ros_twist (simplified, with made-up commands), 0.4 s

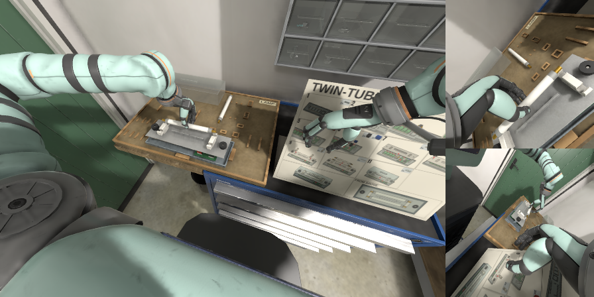R 359 -125 1144, 0 0 -100, 10 100 0, 32, tips 12 17 104, 20 62 105, 5 62 105. L 387 247 1072, -24 0 -97, -97 2 24, 11, tips 13 -29 104, 20 -52 105, 5 -52 105. Base. Head 18 52. Camera 94 24 1430, 54 19 -82, 31 -95 -2

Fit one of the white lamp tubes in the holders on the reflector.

right_twist: {linear: {x: 0.000, y: 0.000, z: 0.000}, angular: {x: 0.00, y: 0.00, z: 0.00}}
right_gripper: {position: 0.033}
right_thumb: {thumb_x: 0.000, thumb_y: 0.000, thumb_z: 0.000}
right_index: {index_x: 0.000, index_y: 0.000, index_z: 0.000}
right_middle: {middle_x: 0.000, middle_y: 0.000, middle_z: 0.000}
left_twist: {linear: {x: 0.003, y: -0.002, z: -0.001}, angular: {x: 0.00, y: 0.00, z: 0.00}}
left_gripper: {position: 0.000}
left_thumb: {thumb_x: -0.004, thumb_y: 0.001, thumb_z: 0.001}
left_index: {index_x: 0.000, index_y: 0.000, index_z: 0.000}
left_middle: {middle_x: 0.000, middle_y: 0.000, middle_z: 0.000}
cmd_vel: {linear: {x: 0.000, y: 0.000}, angular: {z: 0.000}}
head: {pan: 0.00, tilt: 0.00}
